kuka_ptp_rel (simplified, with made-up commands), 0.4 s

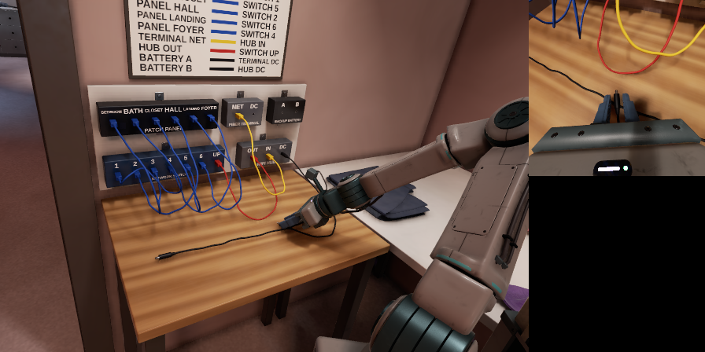R joints 133 43 60 127 31 6 -94, 239 -457 25, 64 -29 -71, -42 -91 -1, 21. Torso joints 404. Base. Camera 303 333 555, 2 -89 -45, -99 -8 11

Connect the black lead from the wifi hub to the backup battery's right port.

PTP_REL {A1 -0.38, A2 0.95, A3 -0.37, A4 -0.08, A5 -0.36, A6 -0.71, A7 -0.26}
